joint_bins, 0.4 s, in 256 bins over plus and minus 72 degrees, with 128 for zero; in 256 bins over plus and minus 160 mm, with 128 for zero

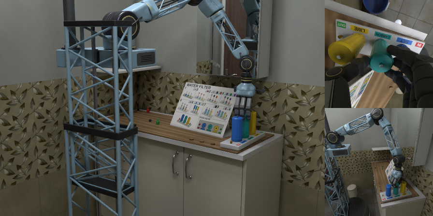R joints 16 65 -28 96 51 34 97, 610 -402 1024, 0 1 -100, -99 -14 0, 49, tips 0 -32 174, 30 25 176, 0 40 178, -30 25 176. Torso joints 855. Base. Camera -1356 -1179 1493, 81 54 -20, 56 -83 0

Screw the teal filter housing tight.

123 131 121 127 137 133 162 57 128 130 128 128 125 127 128 124 127 128 126 128 128 128 128 128
